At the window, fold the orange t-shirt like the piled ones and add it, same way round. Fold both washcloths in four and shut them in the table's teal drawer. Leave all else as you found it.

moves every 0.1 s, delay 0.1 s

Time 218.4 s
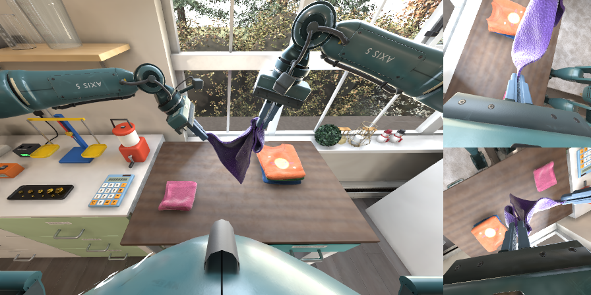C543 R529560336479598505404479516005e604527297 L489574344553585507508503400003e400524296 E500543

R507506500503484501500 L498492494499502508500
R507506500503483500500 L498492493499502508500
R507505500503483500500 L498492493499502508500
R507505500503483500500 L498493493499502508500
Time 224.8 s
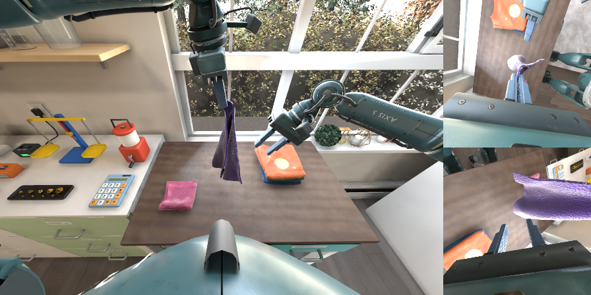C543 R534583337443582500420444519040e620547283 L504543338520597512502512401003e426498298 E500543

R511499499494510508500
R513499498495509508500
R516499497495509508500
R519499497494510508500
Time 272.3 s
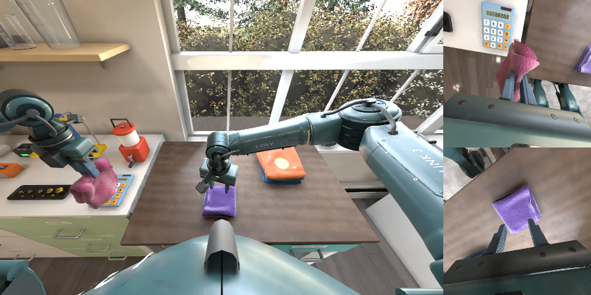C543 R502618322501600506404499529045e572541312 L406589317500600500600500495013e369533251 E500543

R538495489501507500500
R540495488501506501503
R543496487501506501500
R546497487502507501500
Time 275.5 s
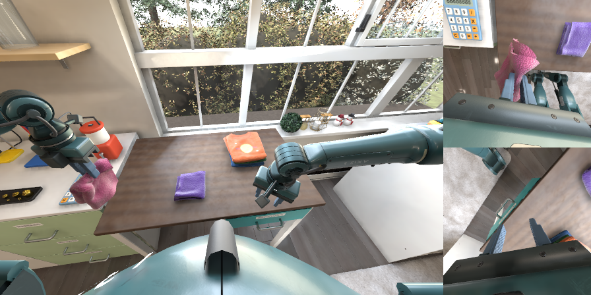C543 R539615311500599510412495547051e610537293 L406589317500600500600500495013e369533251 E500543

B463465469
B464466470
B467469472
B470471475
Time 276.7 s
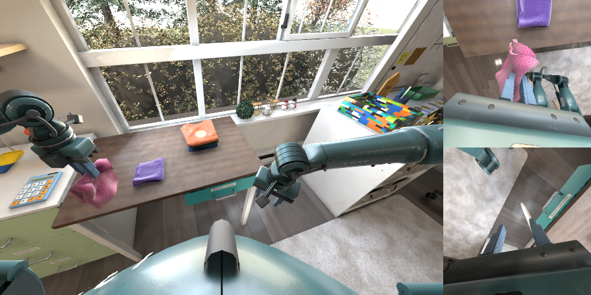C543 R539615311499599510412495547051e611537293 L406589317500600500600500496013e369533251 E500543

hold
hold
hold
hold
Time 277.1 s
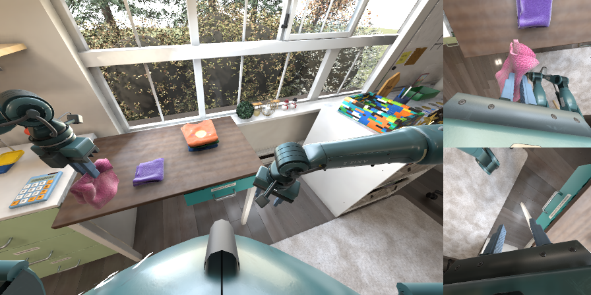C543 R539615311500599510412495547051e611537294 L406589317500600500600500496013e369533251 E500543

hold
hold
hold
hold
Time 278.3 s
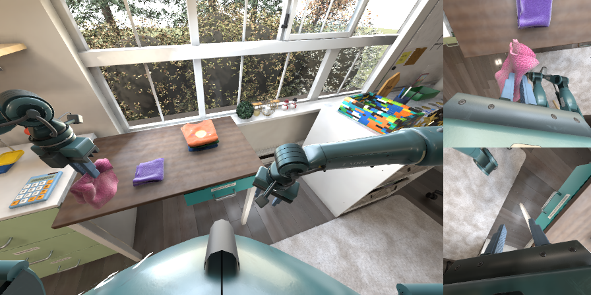C543 R538618312495599511413490548048e611539293 L406589317500600500600500495013e369533251 E500543

R492517510502503510497
R491518511503503511500
R490520511503503512500
R489522511503504513500
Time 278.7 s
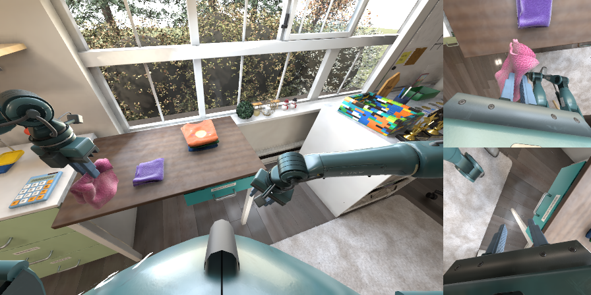C543 R534626316479597515418474551045e614546290 L406589317500600500600500495013e369533251 E500543

R489522512503504513496
R490522512503504513500
R490523512503504514500
R489524513503504514500
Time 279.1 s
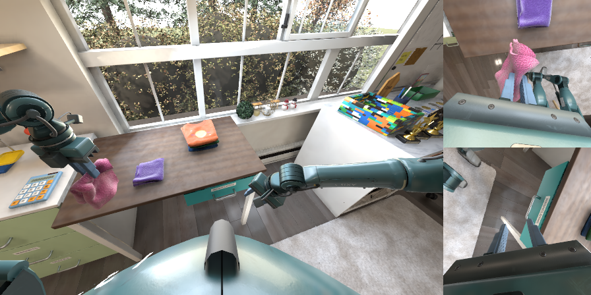C543 R530635321464591520427459554041e615552288 L406589317500600500600500496013e369533251 E500543

R489523513504505514496
R489523513504505514500
R489523513504504514500
R489522514504504514500
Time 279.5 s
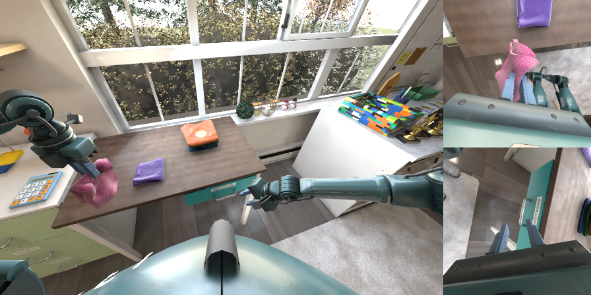C543 R524647327445579528443440556037e613564285 L406589317500600500600500496013e369533251 E500543

R490523513503504514497
R490522513503504514500
R491521513503504513500
R491520512503504513500
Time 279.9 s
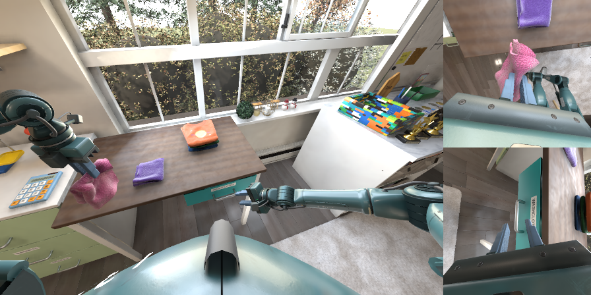C543 R519657333432565535460428556034e609575283 L406589317500600500600500496013e369533251 E500543

R492519511503504512496
R493518510503504511500
R494516510503503510500
R494515509502503509500
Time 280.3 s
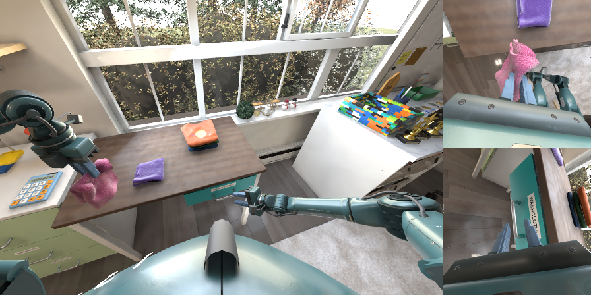C543 R516664337424551541476420555030e602583283 L406589317500600500600500496013e369533251 E500543

R495513507502503508500
R497508504
R499502501500500501497
R500499500500500500497
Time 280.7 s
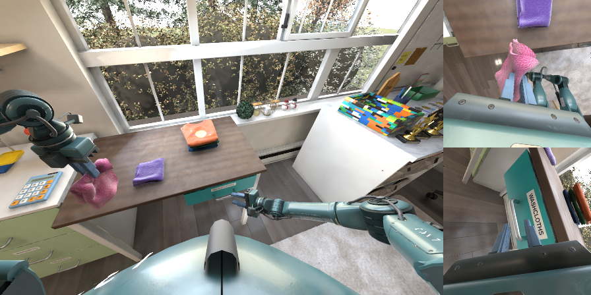C543 R514668339422545543483418554030e597587284 L406589317500600500600500496013e369533251 E500543

hold
R500501500
hold
hold
hold
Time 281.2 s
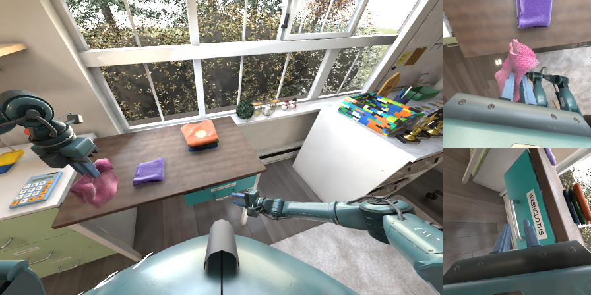C543 R514668339422544543483418554027e597587284 L406589317500600500600500496013e369533251 E500543

hold
hold
R499500500
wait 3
R495506503
R490511506
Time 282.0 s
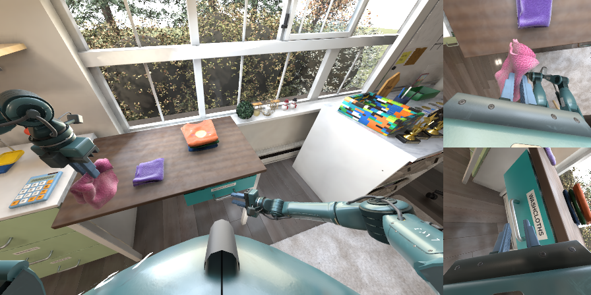C543 R514668339422544543483418554027e597587284 L406589317500600500600500496013e369533251 E500543

R488512506
R490511506
R491508506
R491506505
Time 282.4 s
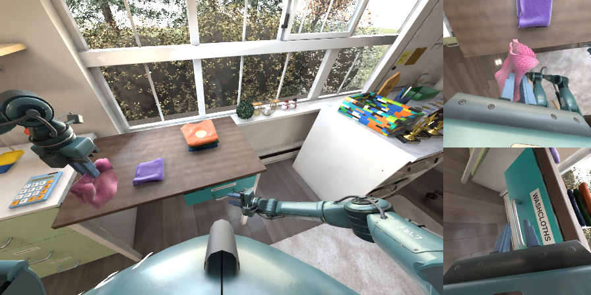C543 R509673342421544543483417554027e588590286 L406589317500600500600500496013e369533251 E500543

R491506505
R492506504
R493504504
R494502504
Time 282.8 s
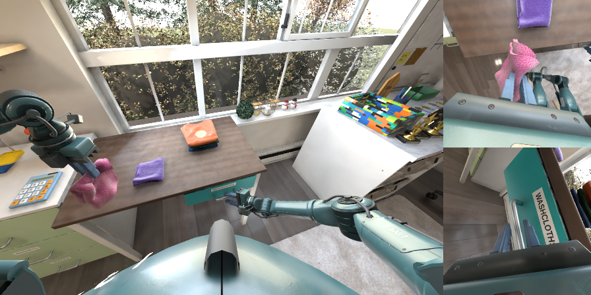C543 R505675344422544543483417554027e582592287 L406589317500600500600500496013e369533251 E500543

R496501503
hold
hold
R501500500500500500473
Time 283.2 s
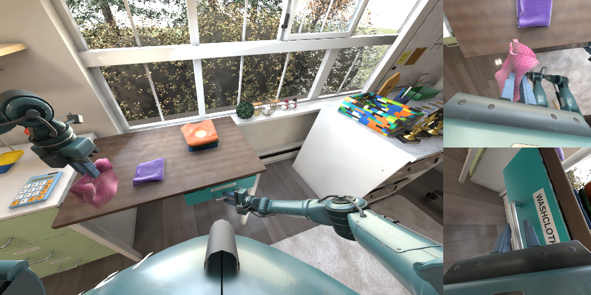C543 R504676345422544543483417554027e581592287 L406589317500600500600500496013e369533251 E500543

hold
hold
R500500500
hold
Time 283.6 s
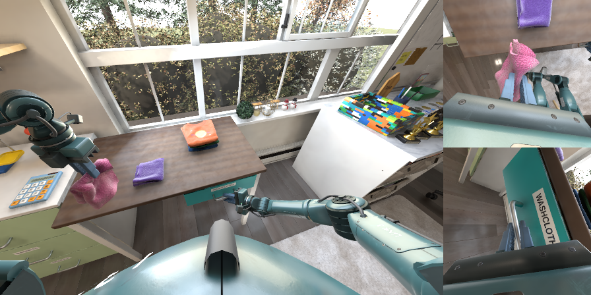C543 R504675345422545543482417553012e581592288 L406589317500600500600500496013e369533251 E500543

hold
hold
hold
R501501497
R502501494
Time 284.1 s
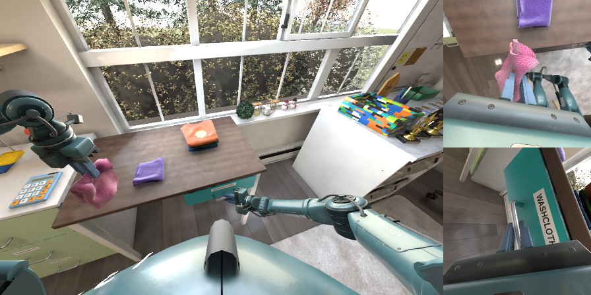C543 R504675345422545543481417553012e581592288 L406589317500600500600500496013e369533251 E500543

R503501491
R504500487
R505500484
R505500481
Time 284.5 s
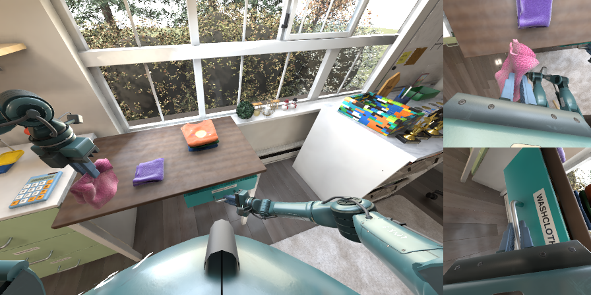C543 R505676341422545543481417553012e585592285 L406589317500600500600500496013e369533251 E500543

R507501477
R508500473
R509500469
R510500466e522507473
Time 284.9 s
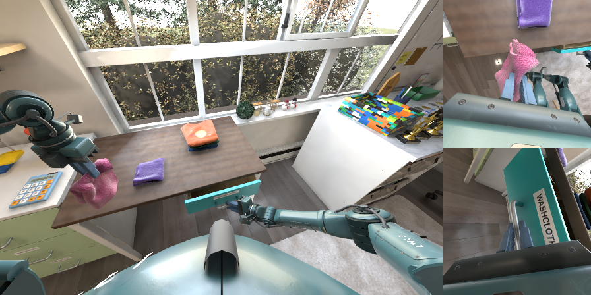C543 R508676331422545544481417553012e593594278 L406589317500600500600500496013e369533251 E500543

R511500464
R511500463
R511500462
R511500462
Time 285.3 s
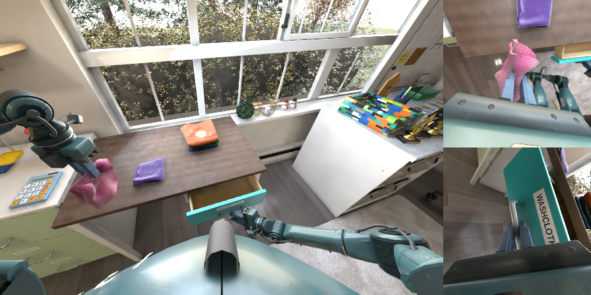C543 R513676317422545544482417553012e601596266 L406589317500600500600500496013e369533251 E500543

R510500463
R510500464
R509500467
R508500470
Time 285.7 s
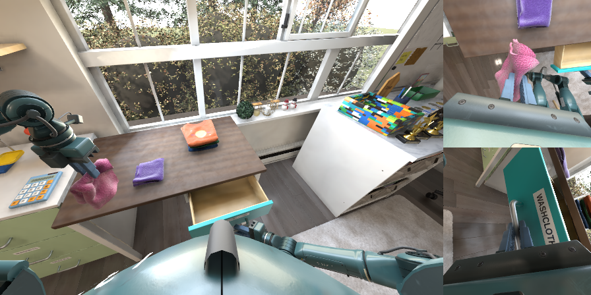C543 R517676304422545544482417553012e607596256 L406589317500600500600500496013e369533251 E500543

R506500474
R505500477
R504500482
R503500485
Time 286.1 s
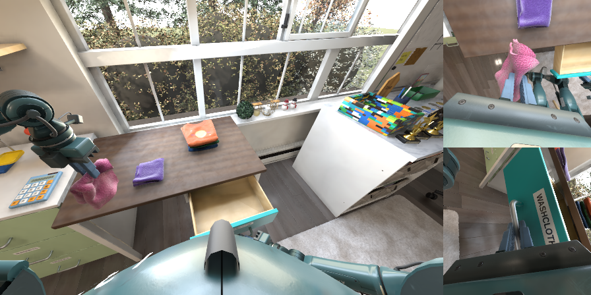C543 R519676296422545544482417553012e610596252 L406589317500600500600500496013e369533251 E500543

R502500487
R502500488
hold
hold
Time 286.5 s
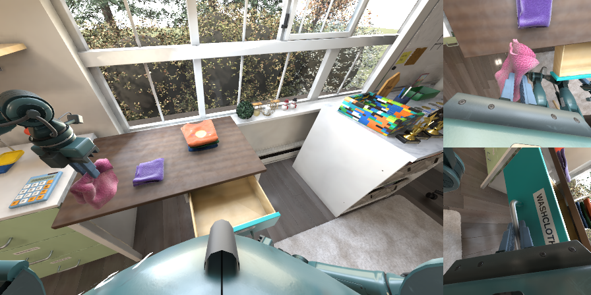C543 R520676293422545544482417553012e611595249 L406589317500600500600500496013e369533251 E500543

hold
L511507493501497501500
L522515486502494502500
L527519483502493502500
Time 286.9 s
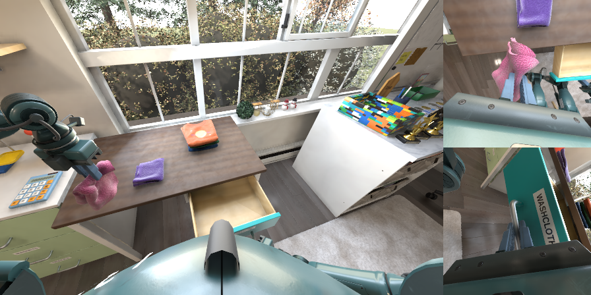C543 R520676293422545544482417553012e611595249 L411593314498600502600502500013e369533251 E500543

L527519484502493502500
L527519487502493502500
L527520489502493502500
L526521490501492502500
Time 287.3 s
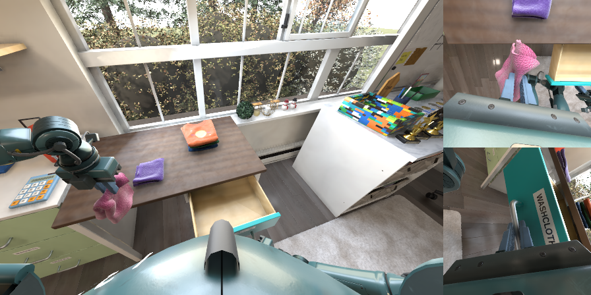C543 R520676293422545544482417553012e611595249 L422601308495600504599505510013e371533256 E500543

L526521491501492503500
L526522494502492503500e512494532
L525522496502492502500
L524522499502492502500
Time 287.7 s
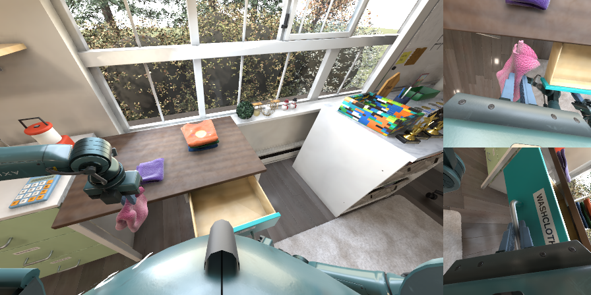C543 R520676293422545544482417553012e611595249 L434611306490599506597508522013e376532269 E500543

L524523501502492502500
L524525503
L525527505501498501500
L526529506
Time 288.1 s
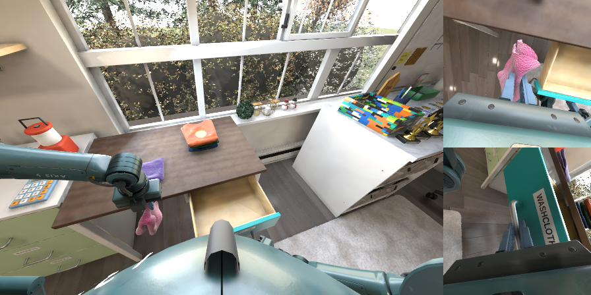C543 R520676293422545543482417553012e611595249 L444622307488599507595510528013e386536285 E500543

L527531506e529516530
L527531507e530518527
L527529507e531519524
L526525508
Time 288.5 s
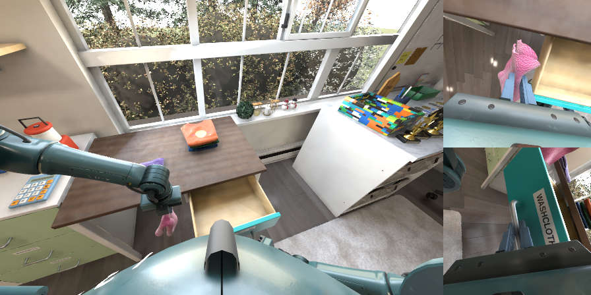C543 R520676293422545543482417553012e611595249 L456636310487599507595510528013e399543297 E500543

L525521507
L523518507500499501500
L523515507499499503500
L522513507499500504500
